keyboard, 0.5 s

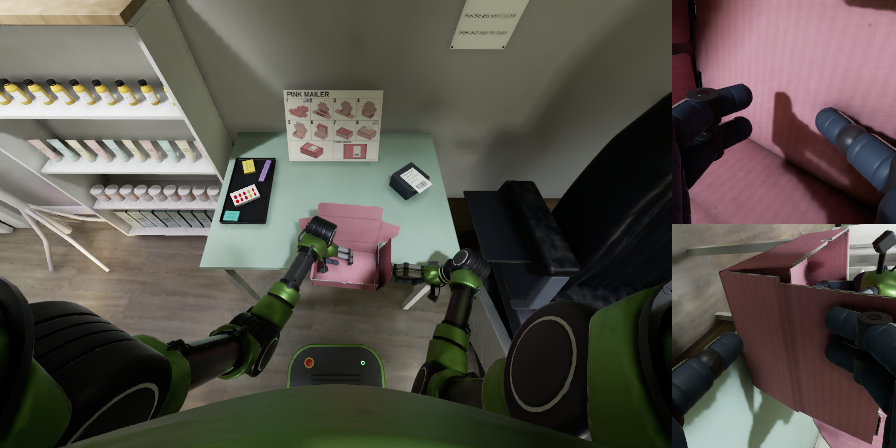R 202 844 288, -88 44 14, -44 -90 8, 52, tips 0 -35 146, 12 34 146, -12 34 147. L 22 902 364, 55 83 -3, -83 55 5, 40, tips 0 29 145, 12 -28 146, -12 -28 147. Base. Head 0 60. Camera 936, 0 87 50, 100 0 0

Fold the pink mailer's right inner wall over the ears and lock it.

R> a39 f5 w10 k1 q2 l7 L> z27
